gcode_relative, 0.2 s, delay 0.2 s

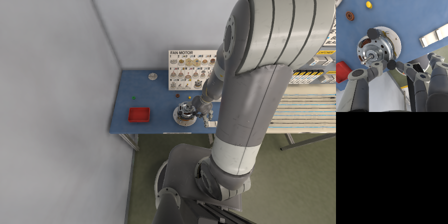R 415 85 137, 5 13 -99, -37 -92 -14, 21, tips 0 -24 176, 30 100 174, 0 20 177, -30 102 173. Base. Camera 3 170 873, 46 10 -88, 21 -98 0

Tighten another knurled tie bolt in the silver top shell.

G91 G1 X-1.2 Y1.2 Z0.0 A-0.4 B0.0 C-19.5 S5.7
